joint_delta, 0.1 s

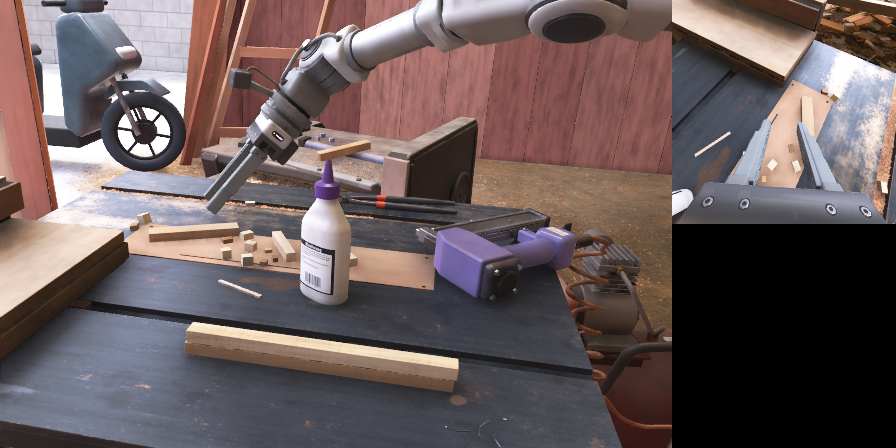R joints -20 84 -60 55 -69 -58 -84, 795 65 859, 53 38 -76, 58 -81 -1, 38. Torso joints 316. Camera 366 737 1134, 32 -87 -37, -93 -36 4

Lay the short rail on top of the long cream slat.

R572546503415519492477500 T503
